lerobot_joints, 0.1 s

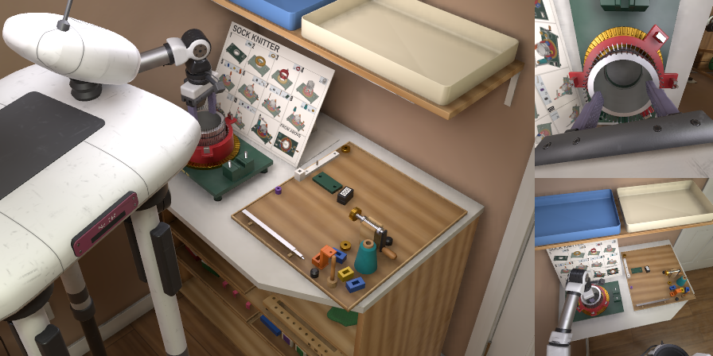R joints -78 100 80 110 77 96 57, 664 168 158, 0 0 -100, -100 1 0, 69. Torso joints 570. Base. Camera -428 -785 1179, 62 42 -66, 55 -84 -2
{"j1.pos": -77.8, "j2.pos": 99.7, "j3.pos": 80.0, "j4.pos": 110.2, "j5.pos": 77.2, "j6.pos": 96.0, "j7.pos": 56.9, "grip.pos": 63, "t1.pos": 570.2, "forward.pos": 0.0, "left.pos": 0.0, "turn_left.pos": 0.0}

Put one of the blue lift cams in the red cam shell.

{"j1.pos": -77.3, "j2.pos": 100.8, "j3.pos": 78.1, "j4.pos": 109.8, "j5.pos": 75.5, "j6.pos": 97.4, "j7.pos": 59.2, "grip.pos": 45, "t1.pos": 570.2, "forward.pos": -0.1, "left.pos": 0.0, "turn_left.pos": 0.0}
